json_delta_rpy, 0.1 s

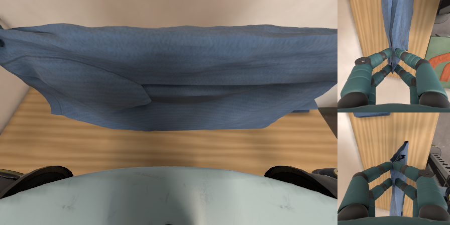R 291 -342 535, 26 1 -97, -97 0 -26, 0, tips 18 -10 128, 19 6 128, -19 8 128, -19 -8 129. L 291 264 535, 26 0 -97, -97 0 -26, 0, tips 19 7 131, 19 -9 132, -19 -10 132, -19 7 132. Base. Head 0 62. Camera 116 0 635, 47 0 -88, 0 -100 0

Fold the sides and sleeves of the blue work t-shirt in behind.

{}
